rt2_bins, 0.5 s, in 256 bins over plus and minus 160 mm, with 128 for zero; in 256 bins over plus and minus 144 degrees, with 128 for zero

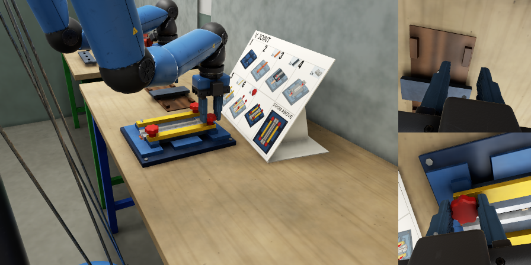R 468 -51 924, 0 0 -100, -98 22 0, 34. L 492 215 961, 0 0 -100, -99 17 0, 37. Base. Camera -58 -713 1303, 53 72 -45, 81 -59 1

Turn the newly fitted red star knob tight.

0 128 127 128 128 128 94 136 128 128 128 128 128 128 156 128 128 128
